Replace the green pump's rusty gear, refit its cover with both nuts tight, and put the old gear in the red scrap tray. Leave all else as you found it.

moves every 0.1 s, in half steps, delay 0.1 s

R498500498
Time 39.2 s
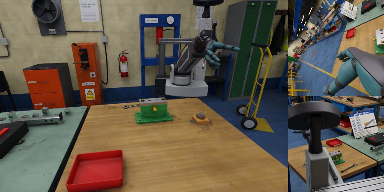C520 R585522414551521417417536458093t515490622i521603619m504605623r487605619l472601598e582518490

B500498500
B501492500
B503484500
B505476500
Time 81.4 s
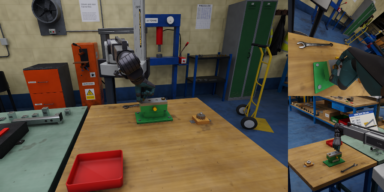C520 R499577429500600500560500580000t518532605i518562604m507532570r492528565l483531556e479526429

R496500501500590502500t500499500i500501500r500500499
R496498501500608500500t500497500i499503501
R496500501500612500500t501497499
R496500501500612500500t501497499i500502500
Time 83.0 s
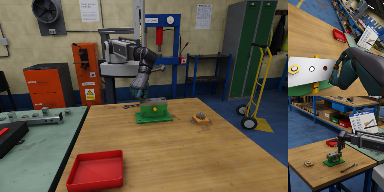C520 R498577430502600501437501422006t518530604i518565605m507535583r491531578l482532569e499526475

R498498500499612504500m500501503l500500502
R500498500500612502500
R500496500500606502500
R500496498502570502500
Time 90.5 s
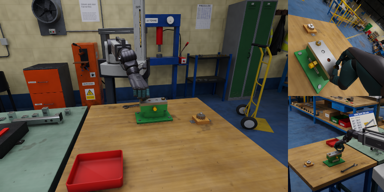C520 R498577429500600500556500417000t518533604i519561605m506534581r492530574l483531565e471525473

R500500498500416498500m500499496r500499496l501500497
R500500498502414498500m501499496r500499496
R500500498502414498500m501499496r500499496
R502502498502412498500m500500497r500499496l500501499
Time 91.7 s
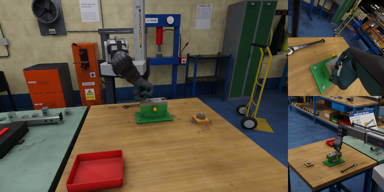C520 R499576429501600500577500563000t518533605i519560605m507532573r492529566l483531559e474525433

R500490500502492502500
R500490502502496502500
R498490502
R496490499500502500500
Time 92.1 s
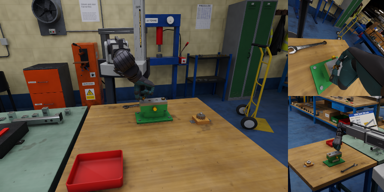C520 R499574429500600500574500567000t518533604i519560605m507532573r492529566l483531558e476524432

R497492497500504500500
R496492499500506500500
R492492498500508500500
R487494495500512500500
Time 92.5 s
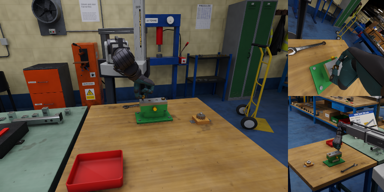C520 R499572429500600500576500565000t518533605i519560604m507532573r492529566l483531558e474522433

R474500488500528500500
R461504481500546500500
R452514477500566500500
R450522478500580500500
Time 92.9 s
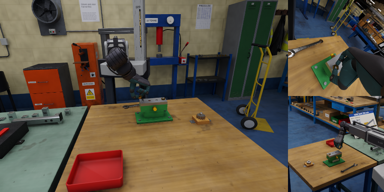C520 R493573426500600500590500543000t518533605i519560604m507532573r492529566l483531558e463523436

R455528482498584500500
R460532485498584502500
R466536486500584502500
R470542489498586500500
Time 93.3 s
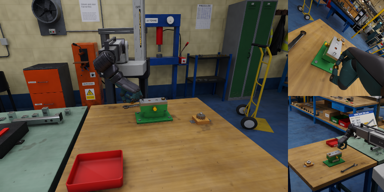C520 R484579422500600501598500482000t518533605i519560604m507532573r492529566l483531558e453529449

R476544490498584502500
R477548493498584502500
R483554494498584502500
R488556497498580502500
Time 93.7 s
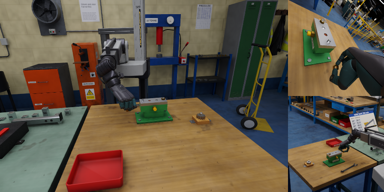C520 R479589420501600501569500427000t518533605i519560604m507532573r492529566l483531558e455537463

R492550498498562502500
R496542499498542502500
R498532500500522502500
R500522502500508502500
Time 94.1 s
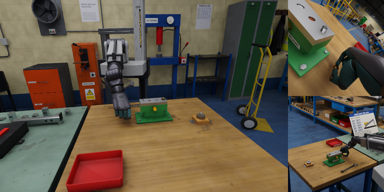C520 R478600420501600500534500406000t518533605i519560604m507532573r492529566l483531558e461545469

R498512500
R498508500
hold
hold
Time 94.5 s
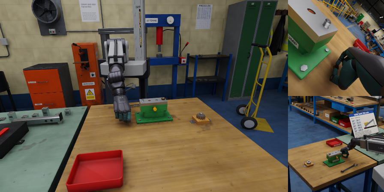C520 R478601420500600500532500405000t517534603i519561605m507532573r492529566l483531558e461546469

hold
Rt500501500i500498499
Rt500500501i500499500r500500501
Rt500499500i500500499r500500501
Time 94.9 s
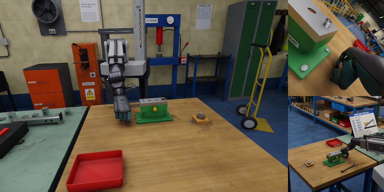C520 R478602420500600500532500405000t517534603i518562605m507532573r492529566l483531558e461546469

Ri500500499r500500499
Rt500498500i500501500r500500499
Rt500498500
Rt500495501i500504501
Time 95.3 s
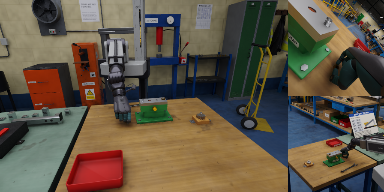C520 R478602420500600500532500405000t517533603i518563605m507532573r492529567l483531559e461546469

Rt500495500
Rt500498500i499505501
hold
R498500498t500502500
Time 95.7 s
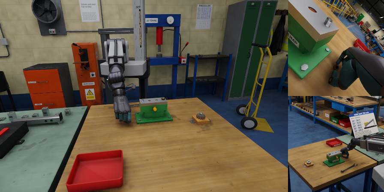C520 R478602420500600500533500405006t518528603i518566605m507532573r492529567l483531559e461546469

R498496498t500501500
R498482500500504500500
R498466500500508500500m500501504r500500503l500500502
R502446500500522498500i500499500m499502508r499501507l499500502
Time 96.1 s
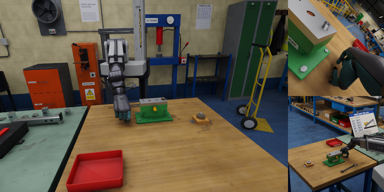C520 R478598420500600500530500405006t518529603i517568606m507532574r493529567l483531559e462543470

R508426502500542500500m499503509l500499506
R521418507500558500500m500501504r499502507l499501507
R533422509500566500500m500501503l500501507
R544432512500572500500m500501503r500501503l500502506
